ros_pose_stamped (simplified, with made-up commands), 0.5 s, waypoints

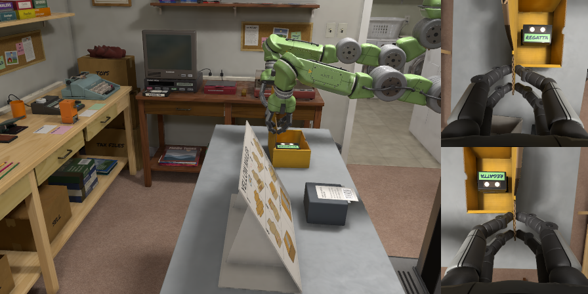R 694 -135 1057, 0 38 -92, 99 10 4, 1, tips 18 -8 147, 18 9 147, -18 8 147, -18 -8 147. L 667 138 1057, 8 -37 -93, -99 -10 -5, 0, tips 19 6 147, 18 -10 148, -18 -9 147, -18 7 148. Base. Camera 710 1405 1522, 12 -91 -40, -99 -13 1
right_pose: {position: {x: 0.6941, y: -0.1353, z: 1.0570}, orientation: {x: -0.654, y: -0.732, z: -0.145, w: 0.128}}
right_gripper: {position: 0.0008}
right_thumb: {thumb_x: 0.0183, thumb_y: -0.0081, thumb_z: 0.1475}
right_index: {index_x: 0.0184, index_y: 0.0088, index_z: 0.1473}
right_middle: {middle_x: -0.0184, middle_y: 0.0082, middle_z: 0.1473}
right_ring: {ring_x: -0.0184, ring_y: -0.0083, ring_z: 0.1472}
left_pose: {position: {x: 0.6668, y: 0.1377, z: 1.0567}, orientation: {x: 0.724, y: -0.663, z: 0.157, w: 0.112}}
left_gripper: {position: 0.0000}
left_thumb: {thumb_x: 0.0187, thumb_y: 0.0062, thumb_z: 0.1472}
left_index: {index_x: 0.0184, index_y: -0.0097, index_z: 0.1478}
left_middle: {middle_x: -0.0184, middle_y: -0.0092, middle_z: 0.1474}
left_ring: {ring_x: -0.0184, ring_y: 0.0068, ring_z: 0.1476}
base: {forward: 0.0000, left: 0.0000, turn_left: 0.000}

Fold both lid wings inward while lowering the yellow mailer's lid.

right_pose: {position: {x: 0.6924, y: -0.1352, z: 1.0567}, orientation: {x: -0.681, y: -0.707, z: -0.136, w: 0.133}}
right_gripper: {position: 0.0000}
right_thumb: {thumb_x: 0.0183, thumb_y: 0.0183, thumb_z: 0.1322}
right_index: {index_x: 0.0184, index_y: -0.0255, index_z: 0.1246}
right_middle: {middle_x: -0.0184, middle_y: -0.0248, middle_z: 0.1247}
right_ring: {ring_x: -0.0184, ring_y: 0.0251, ring_z: 0.1244}
left_pose: {position: {x: 0.6645, y: 0.1371, z: 1.0553}, orientation: {x: 0.749, y: -0.634, z: 0.147, w: 0.120}}
left_thumb: {thumb_x: 0.0187, thumb_y: -0.0183, thumb_z: 0.1313}
left_index: {index_x: 0.0184, index_y: 0.0272, index_z: 0.1232}
left_middle: {middle_x: -0.0184, middle_y: 0.0246, middle_z: 0.1245}
left_ring: {ring_x: -0.0184, ring_y: -0.0278, ring_z: 0.1237}
base: {forward: 0.0000, left: 0.0001, turn_left: 0.000}
